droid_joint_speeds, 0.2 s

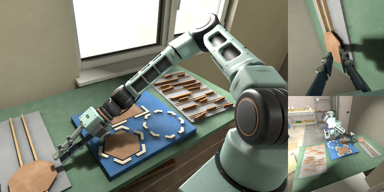R joints 39 79 53 110 21 14 -31, 486 272 69, 10 84 -54, -6 -53 -84, 22. Torso joints 413. Base. Camera -25 387 620, 61 -57 -55, -66 -75 4

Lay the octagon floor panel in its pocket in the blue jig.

[-0.02, 0.02, 0.00, -0.03, -0.01, 0.02, -0.01, 0.84, 0.000, 0.000, 0.000, 0.00]
